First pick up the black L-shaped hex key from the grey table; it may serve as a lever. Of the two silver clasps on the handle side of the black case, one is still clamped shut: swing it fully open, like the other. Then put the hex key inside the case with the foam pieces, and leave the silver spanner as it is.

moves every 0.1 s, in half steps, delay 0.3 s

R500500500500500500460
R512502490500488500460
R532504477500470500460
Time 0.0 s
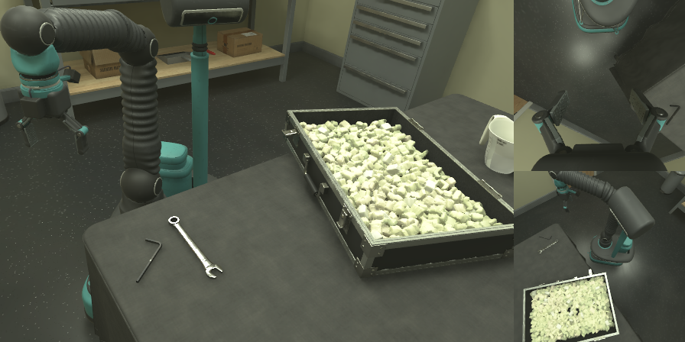C535 R408612417500600500599500486096e428586506

R553506461500452500500
R571508449500436500460
R579510444500428498460
R581510442500426498470
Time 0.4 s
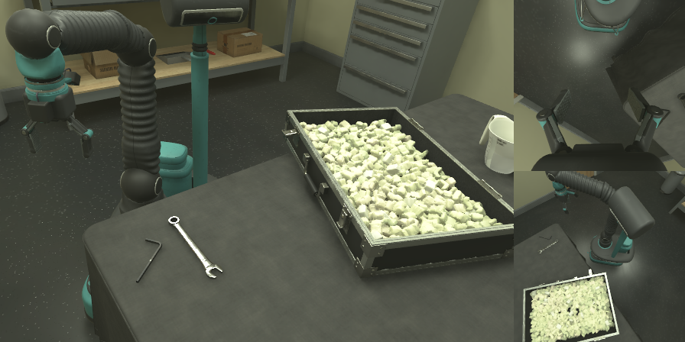C535 R412613413500600500600500501083e427585504

R581510442500426498500
R581512442500426498500
R581514440498426498500
R583514440498424498500
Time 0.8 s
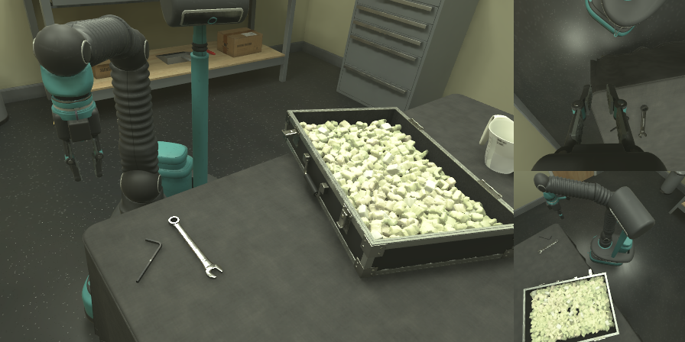C535 R429614401499600500586500551024e425585495

R577516444500432498500
R569518449500442500500
R553522461498458500500
R537522473498474498500
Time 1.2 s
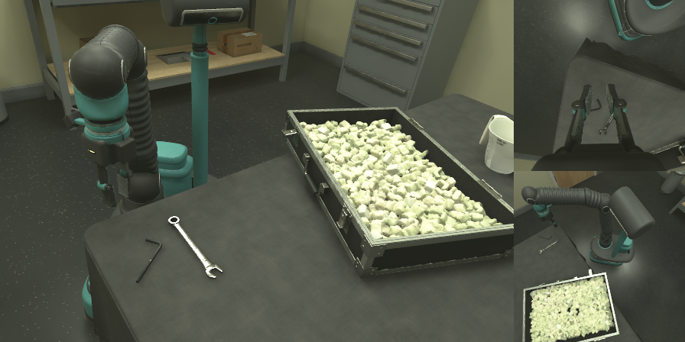C535 R447617389500600500546500589024e427585481

R520518484500488498500
R512512492500494498500
R506506496
hold
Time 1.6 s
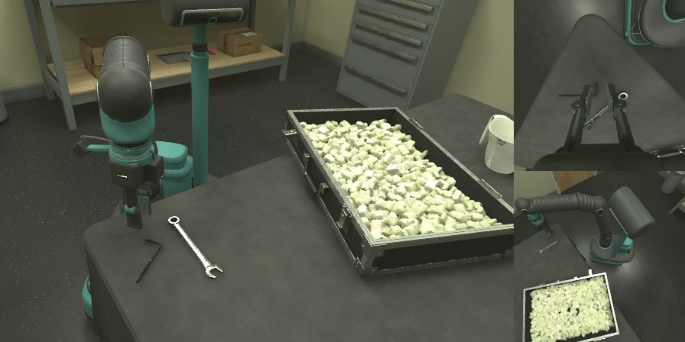C535 R456621381499600500521500598024e431587471

hold
R500502500
R502514498500504500500
R506526494500506500500
R510532494500506500500
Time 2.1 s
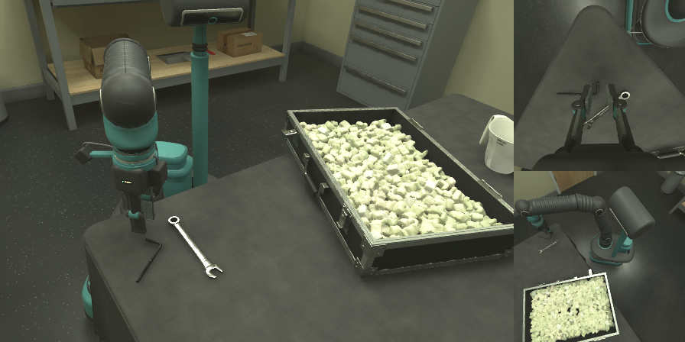C535 R458623380500600500519500598024e431587470

R510532494500506500500
R506528496
R502524498500502500500
R500516500
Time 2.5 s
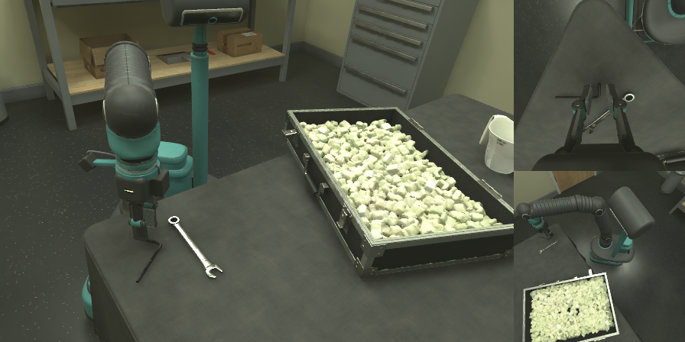C535 R459628379500600500522500598024e431587470

R500510500
hold
hold
R498510500500500500490
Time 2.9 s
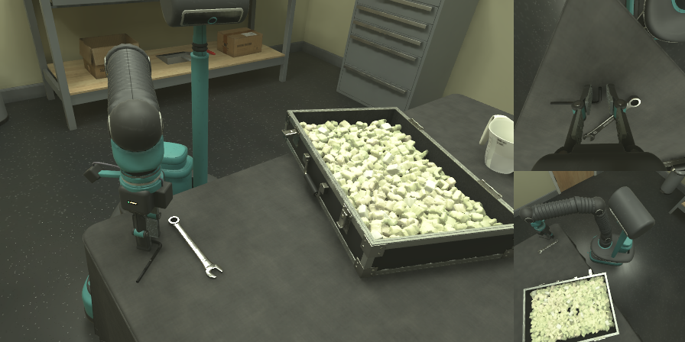C535 R460632379500600500524500597024e432587470

R498510500500500500490
R500510500500500500490
hold
R500510500500500502490
R498510496500500502484
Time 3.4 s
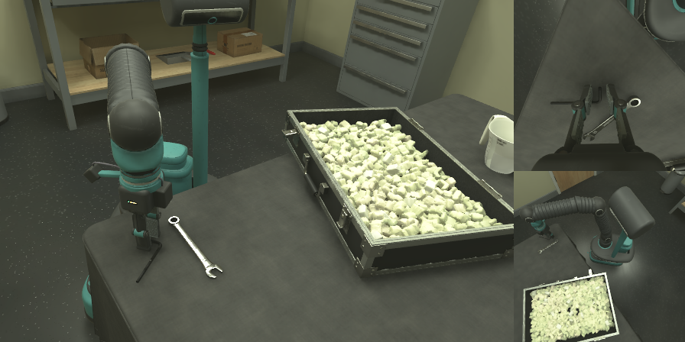C535 R460632379500600500524500597024e432587470

R498510496500500500500
hold
hold
hold
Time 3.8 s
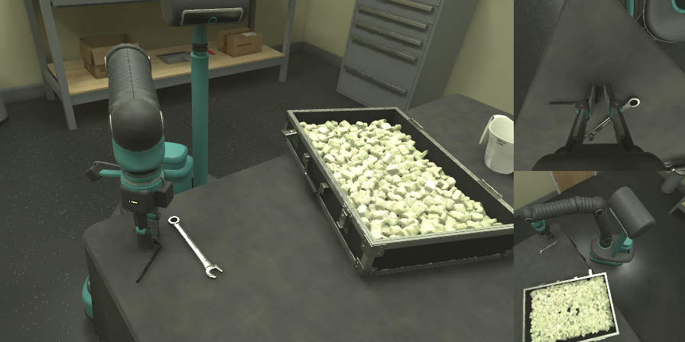C535 R460632379500600500524500597014e432587470

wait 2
R498504500
R498492498e500484500
R498474498e500466500
R500454500e500456500
R500444502e500456500
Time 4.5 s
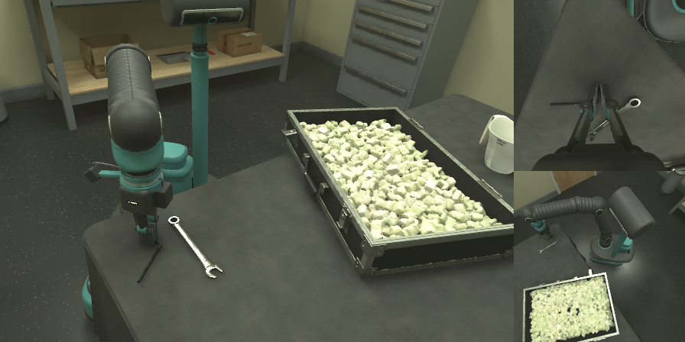C535 R460632379500600500524500597004e432587470

R500448502e500458500
R500458500e500458498
R500462498e500458498
R500464500e500458500
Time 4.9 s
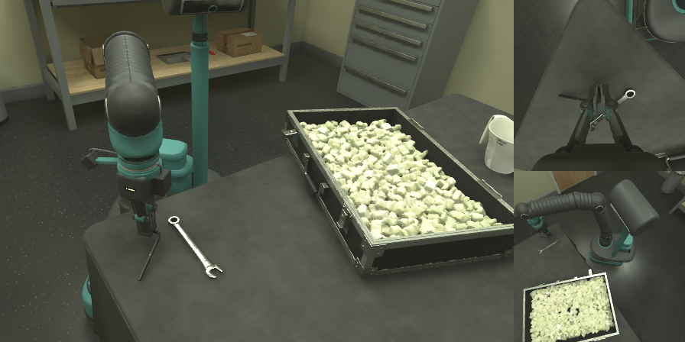C535 R460626379500600500524500597004e432579470

R500474500e500460502
hold
hold
hold
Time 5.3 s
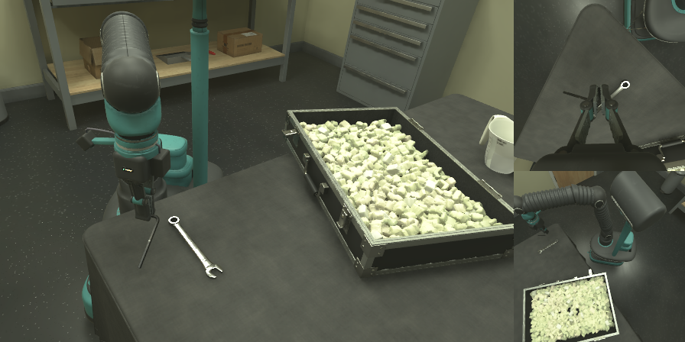C535 R460615379500600500524500597004e432570470

hold
hold
R520500502500498500500
R544504505500494500500
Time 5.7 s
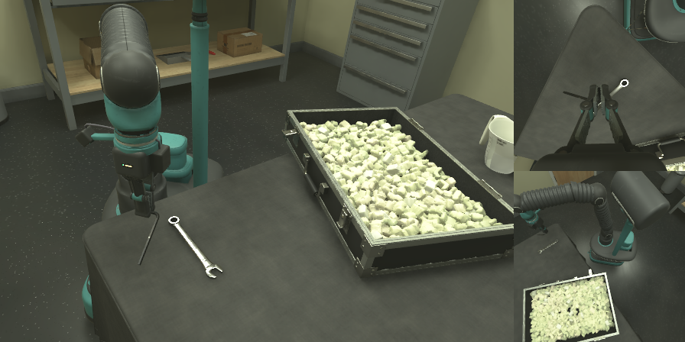C535 R460614379500600500524500597004e432567470

R570508507500492500500
R586510508500490500500
R596514508500488500500
R596514508500486498500
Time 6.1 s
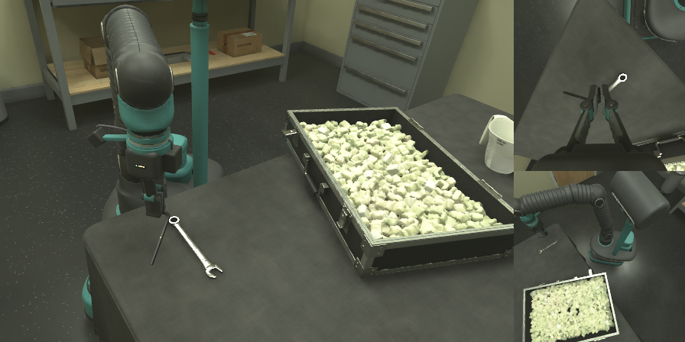C535 R466614379500600500521500598004e433568470

R596512508500486498500
R596510508500488498500
R598512510500488498500
R596512510500488498500
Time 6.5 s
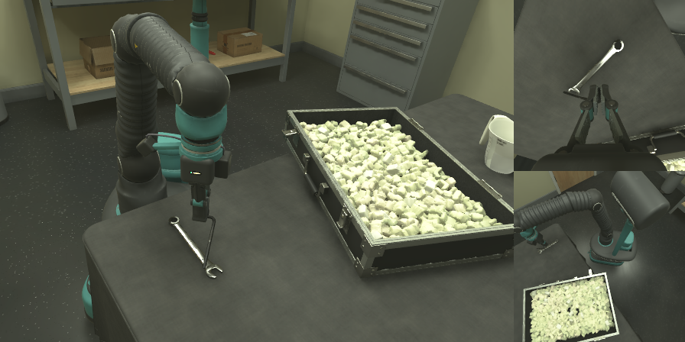C535 R487617381499600500512500599004e439569465

R596512508500488498500
R596512508500488498500
R596514510500486500500
R594514510500486500500
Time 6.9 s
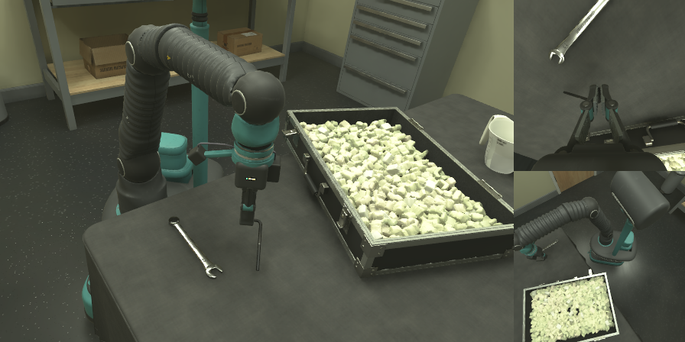C535 R505619383499600500504500600004e448573460

R584512510500490498500
R568510509500492498500
R550508509500492498500
R536508507
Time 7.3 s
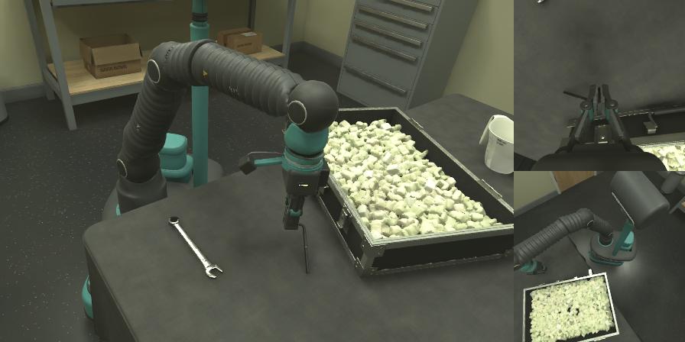C535 R528623385499600500493500600004e461579454

R522506504
R512502502502498500500
hold
hold
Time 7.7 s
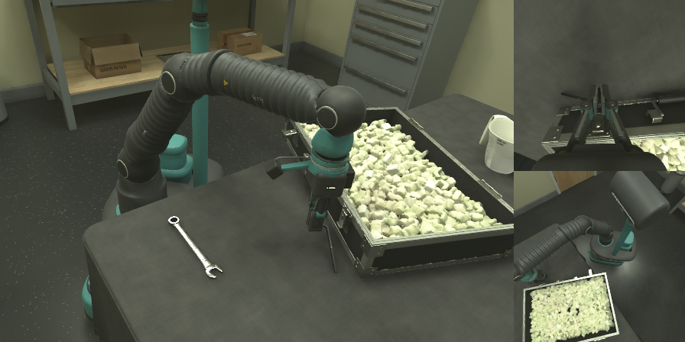C535 R538624386500600500489500599004e468583451

hold
R512500500
R522502500500502500500
R526502503
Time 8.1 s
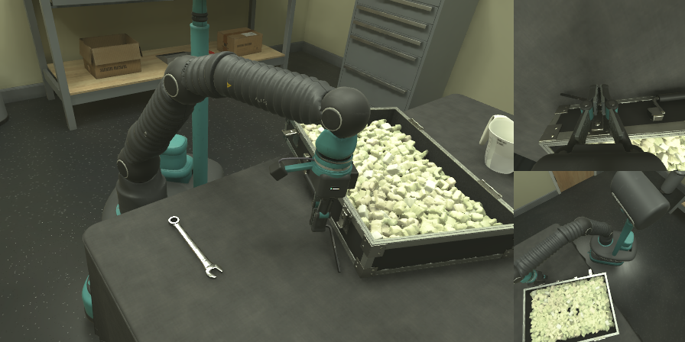C535 R539624386500600500488500599004e470584450

R524498502
R516498502
R506496502
R500494500
